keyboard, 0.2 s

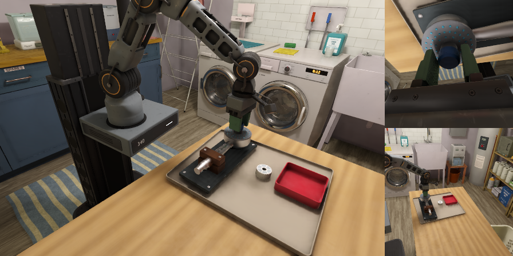R 159 360 628, 0 100 -1, -67 0 -75, 38. Base. Camera 468, 1 52 86, 100 -2 0

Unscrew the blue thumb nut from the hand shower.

> e23
